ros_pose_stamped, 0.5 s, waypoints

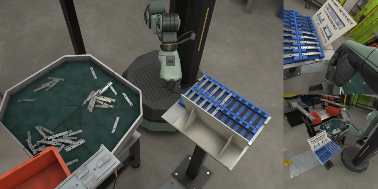R 215 383 123, 2 3 -100, 43 90 4, 0, tips 22 42 129, 24 68 131, 8 54 76, -13 51 67. Base. Camera 620 923 1010, -26 -52 -81, -89 45 -1
pose: {position: {x: 0.2146, y: 0.3825, z: 0.1233}, orientation: {x: 0.221, y: 0.975, z: 0.017, w: 0.007}}
gripper: {position: 0.0000}
thumb: {thumb_x: 0.0221, thumb_y: 0.0421, thumb_z: 0.1289}
index: {index_x: 0.0245, index_y: 0.0679, index_z: 0.1311}
middle: {middle_x: 0.0082, middle_y: 0.0545, middle_z: 0.0757}
ring: {ring_x: -0.0134, ring_y: 0.0513, ring_z: 0.0672}
base: {forward: 0.0000, left: 0.0000, turn_left: 0.000}

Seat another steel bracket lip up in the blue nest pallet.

pose: {position: {x: 0.0727, y: 0.4817, z: 0.1278}, orientation: {x: -0.066, y: 0.998, z: 0.017, w: -0.003}}
thumb: {thumb_x: 0.0234, thumb_y: 0.0473, thumb_z: 0.1261}
index: {index_x: 0.0255, index_y: 0.0623, index_z: 0.1283}
middle: {middle_x: 0.0082, middle_y: 0.0537, middle_z: 0.0764}
ring: {ring_x: -0.0133, ring_y: 0.0509, ring_z: 0.0674}
base: {forward: 0.0000, left: -0.0001, turn_left: 0.000}
